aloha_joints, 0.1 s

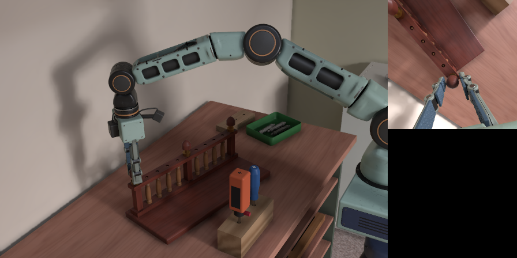R joints -7 59 32 54 -29 74 161, 642 236 160, -1 0 -100, -80 60 0, 37. Torso joints 429. Base. Camera -139 1143 938, 47 -74 -48, -85 -52 -4
[-0.125, 1.037, 0.564, 0.941, -0.501, 1.286, 2.809, 0.27, 0.429, 0.000, 0.000, 0.000]

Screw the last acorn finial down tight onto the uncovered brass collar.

[-0.115, 1.040, 0.591, 0.943, -0.525, 1.292, 2.619, 0.27, 0.429, 0.000, 0.000, 0.000]
